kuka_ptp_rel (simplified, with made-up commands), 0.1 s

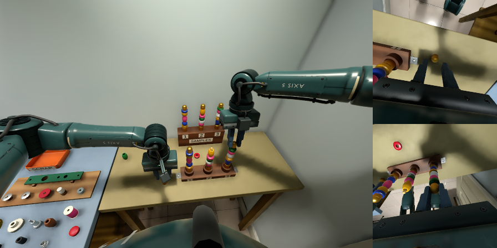R joints 104 27 -110 89 -69 85 45, 456 -122 960, -20 -4 -98, 21 -98 0, 19. L joints 74 39 -96 113 -108 81 -91, 380 124 833, 0 0 -100, -21 98 0, 33. Torso joints 394. Base. Camera 113 9 1330, 75 8 -65, 11 -99 0

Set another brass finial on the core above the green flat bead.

R: PTP_REL {A1 -0.16, A2 -0.01, A3 -0.08, A4 0.05, A5 -0.14, A6 -0.18, A7 0.05}
R: GRIP(0.3)
